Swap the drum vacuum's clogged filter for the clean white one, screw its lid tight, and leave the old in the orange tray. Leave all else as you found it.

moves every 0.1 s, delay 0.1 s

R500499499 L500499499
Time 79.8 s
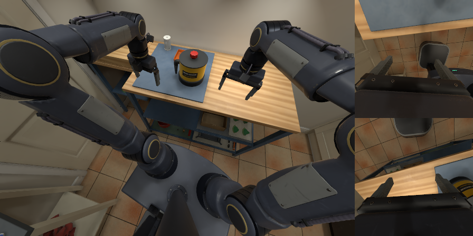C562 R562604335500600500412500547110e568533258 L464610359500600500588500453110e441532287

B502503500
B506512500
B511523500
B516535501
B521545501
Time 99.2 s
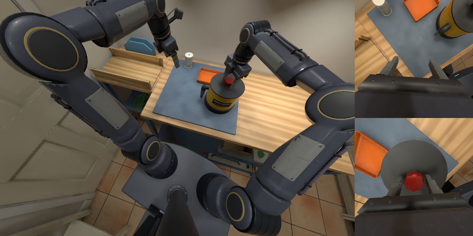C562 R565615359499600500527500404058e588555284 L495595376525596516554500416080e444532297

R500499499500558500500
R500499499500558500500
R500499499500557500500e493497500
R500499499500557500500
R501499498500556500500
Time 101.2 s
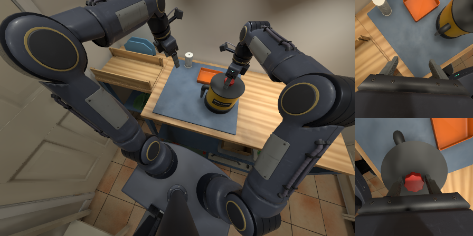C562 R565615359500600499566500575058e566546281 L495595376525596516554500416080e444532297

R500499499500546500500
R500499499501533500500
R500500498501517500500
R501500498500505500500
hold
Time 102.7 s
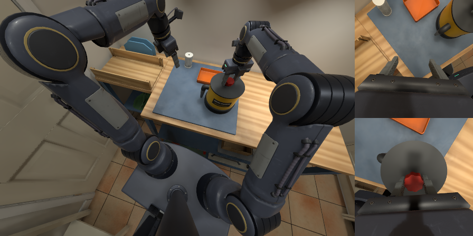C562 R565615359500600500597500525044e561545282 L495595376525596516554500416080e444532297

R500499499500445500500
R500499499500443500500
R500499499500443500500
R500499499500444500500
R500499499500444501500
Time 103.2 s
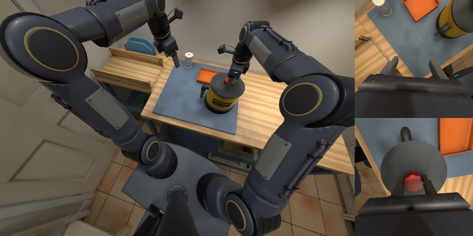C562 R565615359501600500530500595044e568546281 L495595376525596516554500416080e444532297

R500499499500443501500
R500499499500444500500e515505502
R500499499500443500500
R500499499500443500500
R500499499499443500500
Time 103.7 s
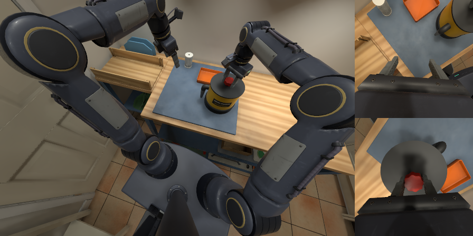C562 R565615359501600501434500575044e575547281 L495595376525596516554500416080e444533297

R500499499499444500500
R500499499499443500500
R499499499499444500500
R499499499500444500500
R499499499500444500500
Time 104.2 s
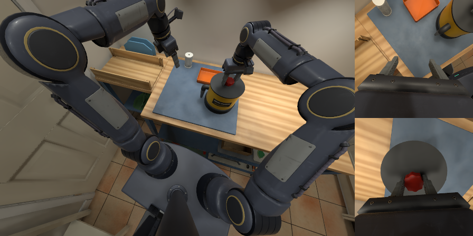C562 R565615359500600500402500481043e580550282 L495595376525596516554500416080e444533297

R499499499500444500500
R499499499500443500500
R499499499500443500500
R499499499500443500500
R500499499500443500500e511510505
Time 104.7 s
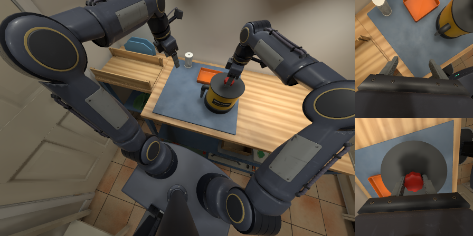C562 R565615359500600500466500406043e585553283 L495595376525596516554500416080e444532297

R500499498500444500500
R500499499499444500500
R500499499499444500500
R500499499499444500500
R500499499499444500500
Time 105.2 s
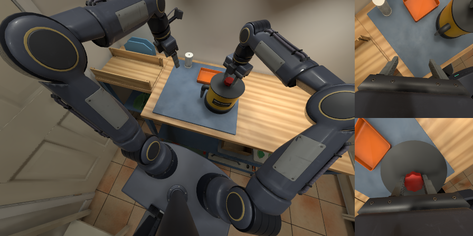C562 R565615359500600500571500430043e590558285 L495595376525596516554500416080e444533297

R500499499499444500500
R499499499499444500500
R499499499499454500500
R499499499500467500516e505508504
R500499499500482500500
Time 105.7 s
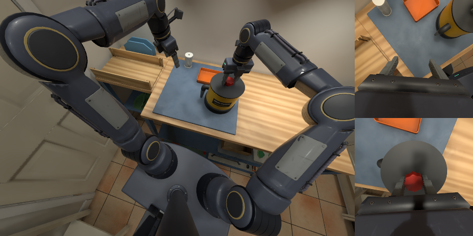C562 R565615359500600500600500508042e592560286 L495595376525596516554500416080e444533297

hold
hold
R499500498
hold
hold
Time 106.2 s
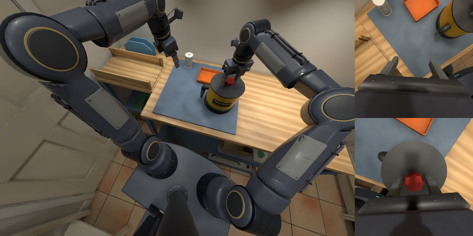C562 R565615359500600500597500524058e594562286 L495595376525596516554500416080e444532297

hold
R501499499500522500500
R500499499500544500500
R500499499500555500500
R500499498500555500500
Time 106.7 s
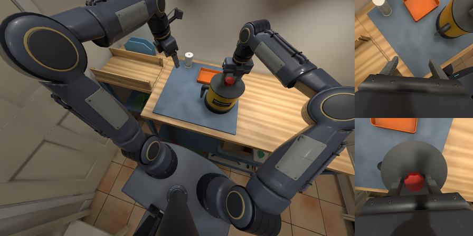C562 R565615359500600500599500484058e592560286 L495595376525596516554500416080e444532297

R500499499500556500500
R500499499500558500500
R500499499500556500500
R501499498500557500500e495495498
R500500498500556500500
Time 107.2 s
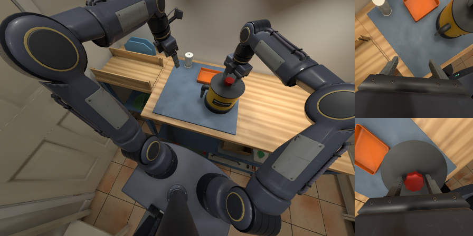C562 R565615359500600500537500407058e588556284 L495595376525596516554500416080e444533297

R501500499500556500500
R500499499500556499500
R500499499500556499500
R500499498500557500500
R500499498500558500500
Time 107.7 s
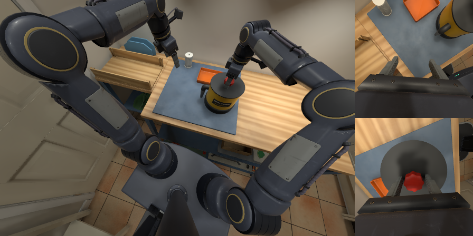C562 R565615359500600500439500421058e584552283 L495595376525596516554500416080e444533297

R500499499500556500500
R500499499500556500500
R500499499500556500500
R500499499501556500500e493497499
R501499499501557500500
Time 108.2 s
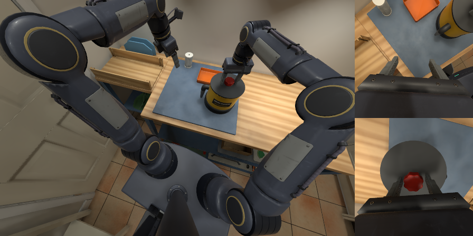C562 R565615359500600500401500511058e578549282 L495595376525596516554500416080e444532297

R501500498500557500500
R500500498500557500500
R500499499500557500500
R500499499500556500500
R500499499500557500500
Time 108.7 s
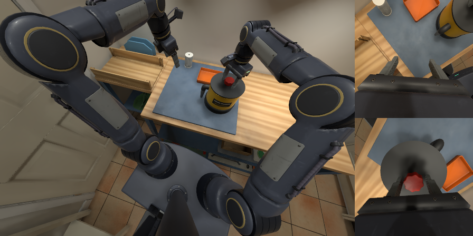C562 R565614359500600500459500591058e573547281 L495595376525596516554500416080e444532297

R500499498500557500500
R501499498500557500500
R501500498500556500500
R500500499500555500500
R500499499500556500500
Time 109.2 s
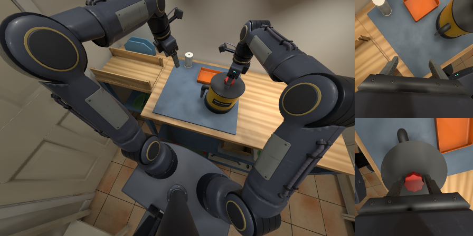C562 R565614359500600500558500582058e567546281 L495595376525596516554500416080e444532297

R500499499500554499500
R500499498500546499500
R501499498500533500500e497499500
R501499499501518500500
hold
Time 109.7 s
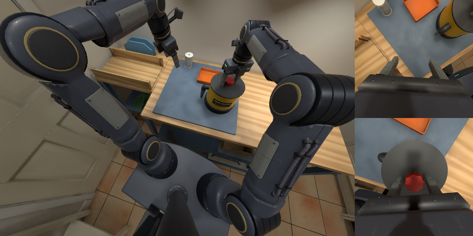C562 R565615359500600499599500516058e561545281 L495595376525596516554500416080e445533297

hold
R500499498500500500472
hold
hold
hold
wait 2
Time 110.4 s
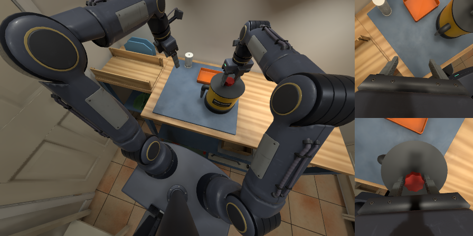C562 R565615359500600500599500514045e561545281 L495595376525596516554500416080e445532297

R500500499500496500500
R500500499500478500500
R500500499500458500500
R500500499500446500500
R500500499500445500500
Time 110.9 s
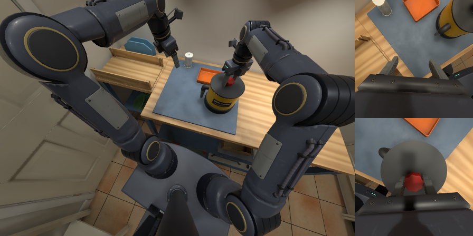C562 R565615359501600500590499544043e563545281 L495595376525596516554500416080e444533297

R500500499500443500500
R500500499500444500500
R500500499500445500500
R500500499499444500500
R500500499499442500500
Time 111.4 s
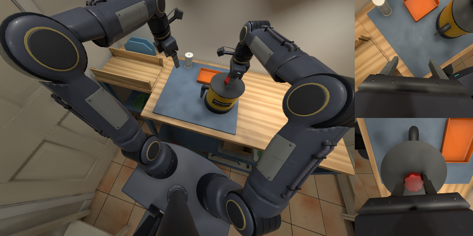C562 R565615359501600500510499599043e569546281 L495595376525596516554500416080e444533297

R500500499499444500500
R500500499500444500500
R500500499500444501500
R499500499499445501500
R499500499499445500500e514508503
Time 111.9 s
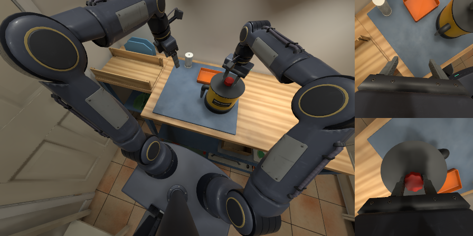C562 R565614359500600501419500558043e575548281 L495595376525596516554500416080e444533297

R499500499500443500500
R500500499500443500500
R500500499500443500500
R500499499500444500500
R499499499500443500500
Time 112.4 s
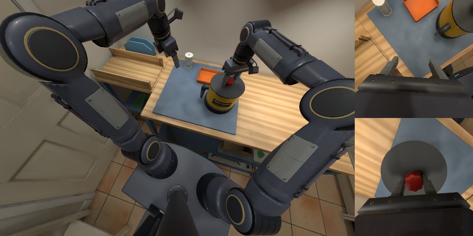C562 R565614359500600501408500461043e582551282 L495595376525596516554500416080e444533297

R499499499499444500500
R499499499499445500500
R499498499500443500500
R499498499500444501500
R500498499500444501500
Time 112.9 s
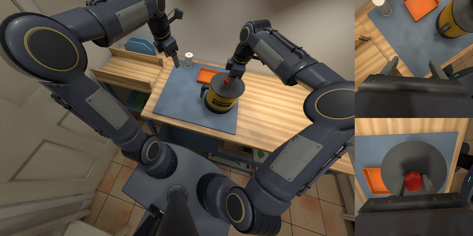C562 R565614359500600500486500401043e586554283 L495595376525596516554500416080e444532297

R500498499500443500500
R500497499500443500500
R499497499499444500500e508511505
R499497499499444500500
R499497499499444500500
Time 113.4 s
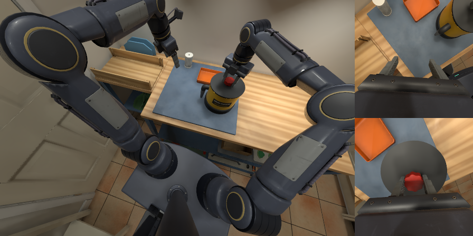C562 R565614359500600500578500437043e590558284 L495595376525596516554500416080e444532297

R499496499499446500500
R499496498500454500500
R500496498500466500500
R500497499500482500500
R500499499
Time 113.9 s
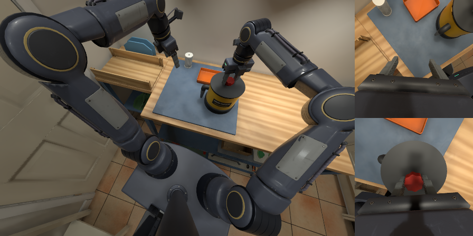C562 R565614359500600500598500519043e593561286 L495595376525596516554500416080e444532297

hold
hold
R501488498e501505503 L520503493
R503477497500501500500e502505503 L539508489
R518476489500507500500e510499492 L550510486
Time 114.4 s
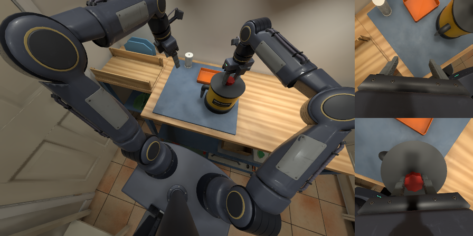C562 R565612359500600500597500524043e593561286 L498596376525596516554500416080e445533298

R535481480500513500500 L549510486
R545489474500517500500 L548509486
R546495473500518500500 L548509486
R545499474500517500500 L547510487
R546499474500517500500 L547510487
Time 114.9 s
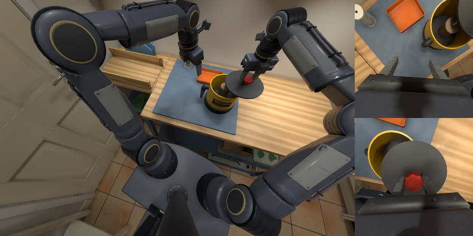C562 R582604350500600500600500501043e602558275 L523601369524596516554500416080e452533306

R547499473500517500500 L548510487
R546498474500517500500 L546510487
R547498474500517500500 L547510487
R542499476500516500500e511499477 L546509487500500499500
R526499484500510499500 L546509487
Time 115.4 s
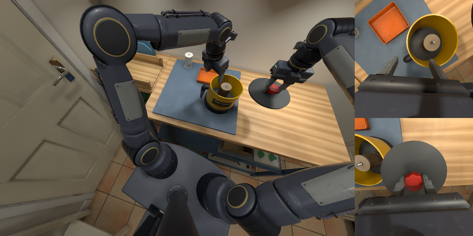C562 R607604337500600500595500470043e610554259 L548607363524596516554500416080e467536315

L543509488
L527506493
L509502497
hold
hold
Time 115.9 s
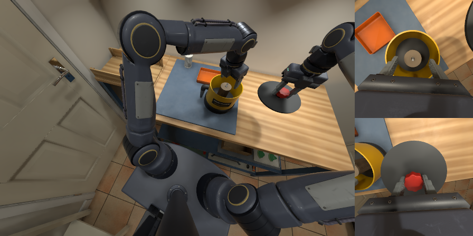C562 R613604333500600500592500462043e611554255 L565611358525596516554500416080e480539318

L499499500
hold
R499499500
R498499500
hold
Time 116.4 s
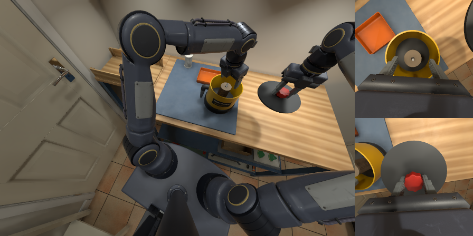C562 R613604333500600500593500462043e612554255 L565611359525596516554500416080e480539319

hold
R499498500
hold
L499507500
L500522501
R499499499 L501533502
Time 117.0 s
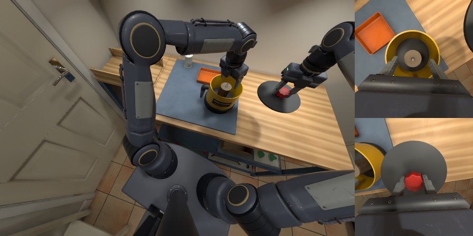C562 R613604333500600500593500462043e612554255 L565612359525595516554500416080e480539319

L501536503
L501533502500500500495
L501528502
L500519500
L499508500
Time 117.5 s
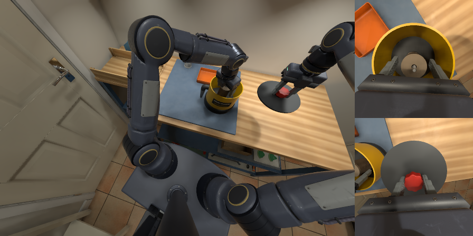C562 R613604333500600500593500462043e612554255 L566629360525596516554500416080e485543323

hold
L499499499500500500495
hold
L500499499500500500495
hold
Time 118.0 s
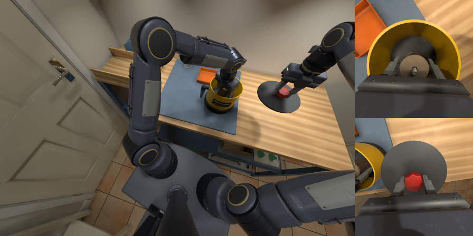C562 R613604333500600500593500462043e612554255 L566632360525596516554500416070e485543323

L499499500500500500495
hold
L499500499501500500495
L499499499
L499499499500500500495
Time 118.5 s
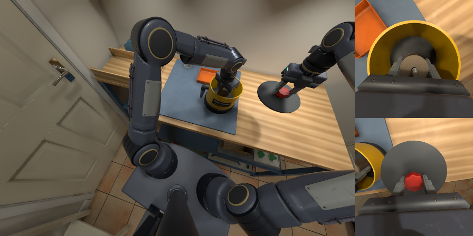C562 R613604333500600500593500462043e612554255 L566632360524596516554500416055e486543323

hold
hold
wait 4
L498499500
hold
L498499500
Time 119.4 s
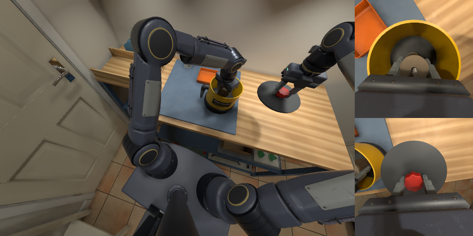C562 R613604333500600500593500462043e612554255 L566632360524596516554500416055e485543323

hold
hold
L498484500
L499468500
L498452500
L498445500
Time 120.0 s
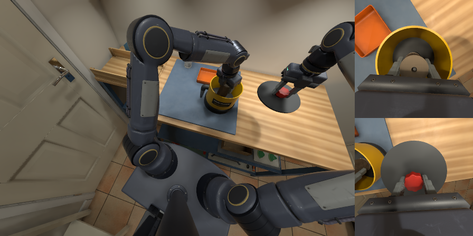C562 R613604333500600500593500462043e611554255 L566623360525596516554500416055e484542322

L498442499
L498444503
L495460521500499500500
L492477542500497500500
L491493552500495500500
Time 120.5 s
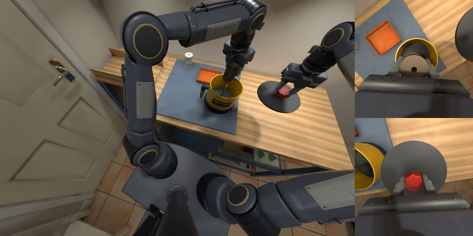C562 R613604333500600500593500462043e612554255 L565598366524596516555500417055e481539319

L491500553500495499500
L491512548501495499500
L491524544501495500500
L493536538501495500500
L494542533500495500500
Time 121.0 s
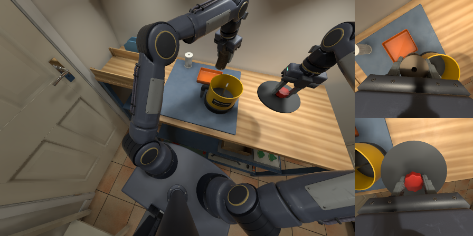C562 R613604333500600500593500462043e612554255 L561604392523596518563500422055e487548329

L494545530500496500500
L494545529501496500500
L494545528501495499500
L494541526500496499500
L496525516500498500500
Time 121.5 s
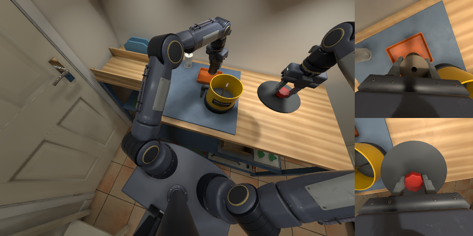C562 R613604333500600500593500462043e612554255 L558628408521596520569500427055e491560339

L498509506
hold
hold
hold
hold
L499516499
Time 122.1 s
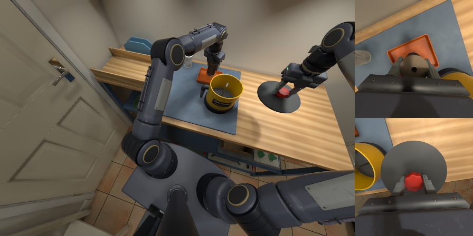C562 R613604333500600500593500462043e612554255 L558632411521596520570500428055e492564342

L499531499
L499530499
L499518499500499500525e499508506
L499507499
hold
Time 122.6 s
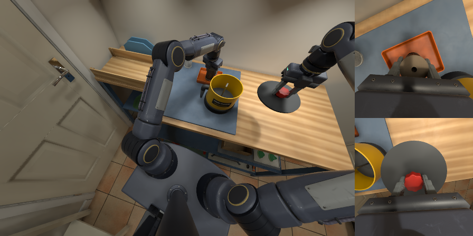C562 R613604333500600500593500462043e611554255 L558643411521596521570500428055e492567344

hold
hold
hold
L499499499
hold
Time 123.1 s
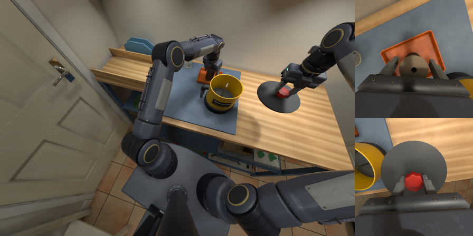C562 R613605333500600500593500462043e612554255 L558644411521596520570500429080e492568344

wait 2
L498485498
L496472496
L495464495
L494466497501500499500
L486464508502496498500
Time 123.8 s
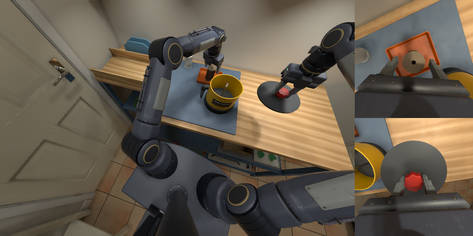C562 R613605333500600500593500462043e612554255 L557633410521596521570500429080e490564342

L476466519503492498500
L468473528505489497500
L464482531505488497500
L462493533505488496500
L461502534505488496500
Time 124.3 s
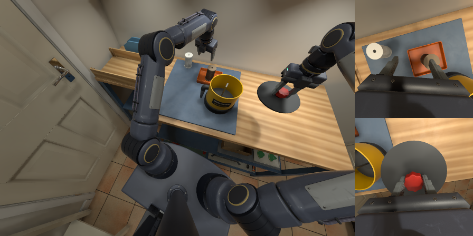C562 R613605333500600500593500462043e612554255 L542620422521593531581501441080e484559341

L463510532504489497500
L462513533505489497500
L463514532505490497500
L464512530504491498500
L478507518503494498500
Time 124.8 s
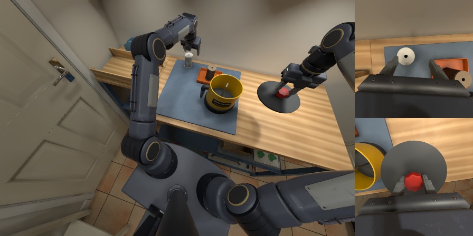C562 R613605333500600500593500462043e612554255 L521626441519588543591500459080e476564346

L492502506
hold
hold
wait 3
L501499498
hold
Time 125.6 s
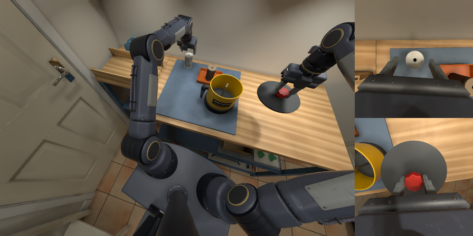C562 R613605333500600500593500462043e612554255 L519627443519587545592500461080e475564346

hold
hold
L501511502
L503524505500500501500
L504531506499500501500
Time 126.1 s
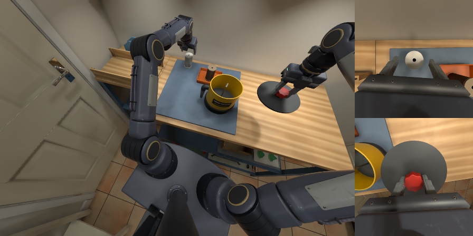C562 R613605333500600500593500462043e612554255 L520628443519587545592500461080e475565347

L504528506500500500495
L502524505500500500500
L501520503
L500511501
L499503499500500500495
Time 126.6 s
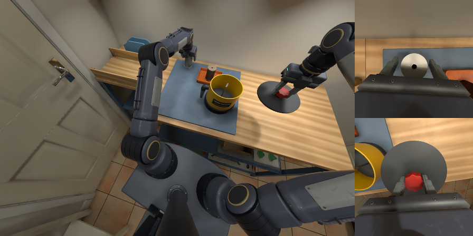C562 R613605333500600500593500462043e612554255 L522643446518588544592500461077e478574351

L499499499500500500495
L500498499500500500495
L500499499500500500495
L500499499500500500495
L499499499500500500495
